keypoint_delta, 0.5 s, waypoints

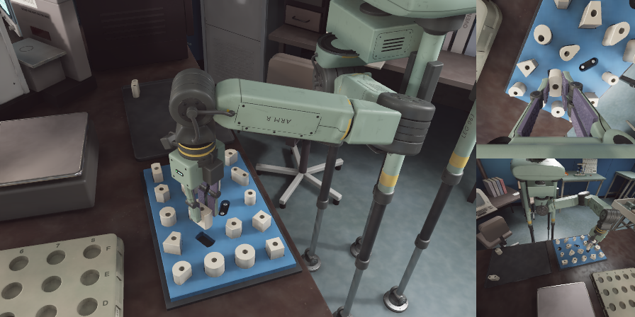R -71 562 530, -1 100 1, 67 -1 74, 20. Base. Camera 659, 0 64 77, 100 0 0

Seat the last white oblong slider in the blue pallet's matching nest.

R502530487507499505494499491 B500500500
